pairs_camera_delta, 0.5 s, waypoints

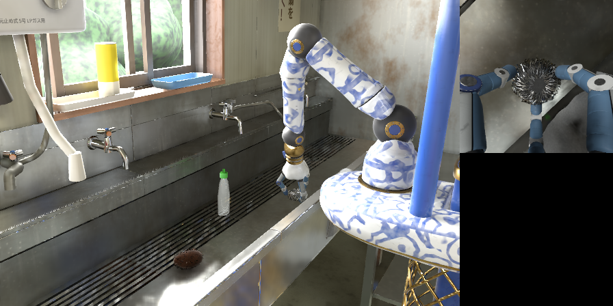R 243 143 1534, 14 80 58, 96 4 -27, 59, tips 0 -39 146, 32 19 146, -32 18 146. Camera 716, 0 -95 -31

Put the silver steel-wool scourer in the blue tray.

position x=-1 y=-1 z=-1 rotation rx=-0.2 ry=+0.1 rz=-0.1 grip=-16 thumb thumb_x=+0 thumb_y=+8 thumb_z=-2 index index_x=-10 index_y=-6 index_z=-2 middle middle_x=+10 middle_y=-6 middle_z=-2
